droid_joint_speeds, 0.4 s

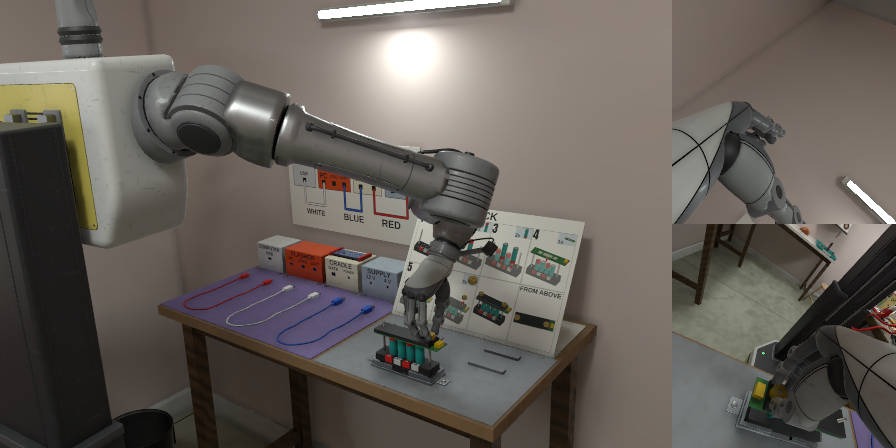R joints 40 60 -59 94 98 -96 -125, 471 -390 104, 0 -2 -100, -96 29 0, 13, tips 16 37 133, 26 67 135, 6 66 135, -11 44 68. L joints -4 46 2 141 -28 -37 145, 515 351 608, 81 -56 17, -47 -80 -36, 104, tips 9 10 133, 25 -112 135, 7 -113 135, -11 -113 131. Torso joints 891. Base. Camera -580 -920 662, 79 56 -27, 56 -82 -6

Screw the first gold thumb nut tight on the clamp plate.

[-0.44, 0.35, 0.37, 0.16, 0.39, 1.07, 1.37, 1.00, 0.001, -0.001, 0.003, 0.000, 0.000, 0.000, 0.000, 0.000, 0.000, 0.000, 0.003, -0.010, 0.00, 0.01, 0.00, 0.00, 0.01, -0.01, 0.00, 0.00, 0.000, 0.000, 0.000, 0.000, 0.000, 0.000, 0.000, 0.000, 0.000, 0.000, 0.000, 0.000, -0.003, 0.000, 0.000, 0.000]
